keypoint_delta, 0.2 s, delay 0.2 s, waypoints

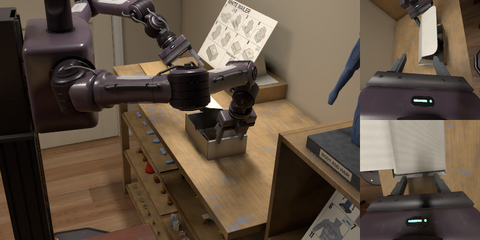R 171 746 1261, -13 92 36, 94 0 33, 69. L 50 598 1455, 62 63 -47, -77 60 -22, 70. Base. Camera 829, 1 48 88, 100 -1 0

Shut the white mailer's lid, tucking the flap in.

R498506500498501496506501499 L575466427408532528449594545 B500499500
